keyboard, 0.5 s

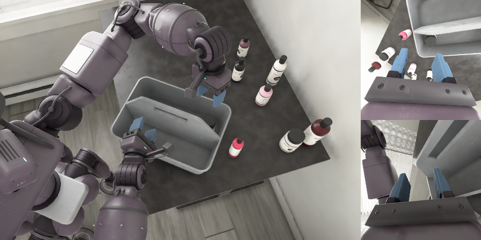R -129 763 325, 12 30 95, 50 80 -32, 50. L 71 674 387, 3 97 -25, -71 20 68, 52. Camera 1020, -2 91 42, 100 2 0

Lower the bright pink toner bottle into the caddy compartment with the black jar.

R> d29 f20 w22 i12 e8 j14 L> d48 f23 s13 k7 q20 j2
